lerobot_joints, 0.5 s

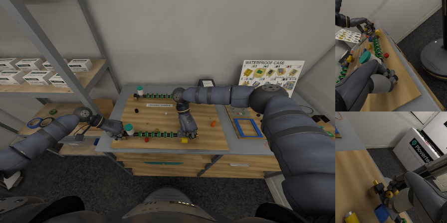R joints 84 17 -108 82 109 -99 -143, 437 -106 86, 1 0 -100, -88 -47 -1, 24, tips 14 28 124, 23 67 125, 6 66 125, -10 40 66, -21 39 60. L joints 24 63 -39 99 100 -67 -75, 420 287 41, 2 -2 -100, 0 100 -2, 0, tips 35 -65 102, 20 -42 64, 5 -40 64, -10 -37 59, -22 -37 55. Torso joints 785. Base. Head 2 50. Camera 124 1 633, 64 2 -76, 3 -100 0
{"right_j1.pos": 84.4, "right_j2.pos": 16.7, "right_j3.pos": -108.1, "right_j4.pos": 81.9, "right_j5.pos": 109.4, "right_j6.pos": -99.4, "right_j7.pos": -143.5, "right_grip.pos": 25, "right_thumb_x.pos": 14.4, "right_thumb_y.pos": 27.7, "right_thumb_z.pos": 124.3, "right_index_x.pos": 23.4, "right_index_y.pos": 66.6, "right_index_z.pos": 125.0, "right_middle_x.pos": 6.3, "right_middle_y.pos": 66.3, "right_middle_z.pos": 125.3, "right_ring_x.pos": -9.6, "right_ring_y.pos": 40.5, "right_ring_z.pos": 65.7, "right_little_x.pos": -21.3, "right_little_y.pos": 38.6, "right_little_z.pos": 59.9, "left_j1.pos": 23.8, "left_j2.pos": 62.9, "left_j3.pos": -39.5, "left_j4.pos": 99.2, "left_j5.pos": 100.2, "left_j6.pos": -67.3, "left_j7.pos": -74.6, "left_grip.pos": 0, "left_thumb_x.pos": 34.9, "left_thumb_y.pos": -65.0, "left_thumb_z.pos": 102.0, "left_index_x.pos": 20.5, "left_index_y.pos": -41.7, "left_index_z.pos": 63.8, "left_middle_x.pos": 5.4, "left_middle_y.pos": -40.2, "left_middle_z.pos": 63.7, "left_ring_x.pos": -9.6, "left_ring_y.pos": -37.4, "left_ring_z.pos": 58.6, "left_little_x.pos": -21.9, "left_little_y.pos": -37.4, "left_little_z.pos": 54.6, "t1.pos": 785.4, "forward.pos": 0.0, "left.pos": 0.0, "turn_left.pos": 0.0, "pan.pos": 1.6, "tilt.pos": 50.0}

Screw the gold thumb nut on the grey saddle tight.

{"right_j1.pos": 84.0, "right_j2.pos": 17.0, "right_j3.pos": -107.5, "right_j4.pos": 80.5, "right_j5.pos": 110.6, "right_j6.pos": -99.3, "right_j7.pos": -142.1, "right_grip.pos": 15, "right_thumb_x.pos": 15.4, "right_thumb_y.pos": 32.7, "right_thumb_z.pos": 124.3, "right_index_x.pos": 23.4, "right_index_y.pos": 62.6, "right_index_z.pos": 125.0, "right_middle_x.pos": 6.3, "right_middle_y.pos": 61.3, "right_middle_z.pos": 125.3, "right_ring_x.pos": -9.7, "right_ring_y.pos": 39.8, "right_ring_z.pos": 64.9, "right_little_x.pos": -21.1, "right_little_y.pos": 38.6, "right_little_z.pos": 60.0, "left_j1.pos": 24.3, "left_j2.pos": 61.8, "left_j3.pos": -40.6, "left_j4.pos": 98.1, "left_j5.pos": 98.5, "left_j6.pos": -67.8, "left_j7.pos": -74.0, "left_grip.pos": 0, "left_thumb_x.pos": 34.7, "left_thumb_y.pos": -65.6, "left_thumb_z.pos": 102.2, "left_index_x.pos": 20.5, "left_index_y.pos": -41.7, "left_index_z.pos": 63.7, "left_middle_x.pos": 5.4, "left_middle_y.pos": -41.4, "left_middle_z.pos": 66.0, "left_ring_x.pos": -9.6, "left_ring_y.pos": -37.4, "left_ring_z.pos": 58.5, "left_little_x.pos": -21.3, "left_little_y.pos": -37.7, "left_little_z.pos": 54.7, "t1.pos": 784.6, "forward.pos": 0.0, "left.pos": 0.0, "turn_left.pos": 0.0, "pan.pos": 1.7, "tilt.pos": 50.0}
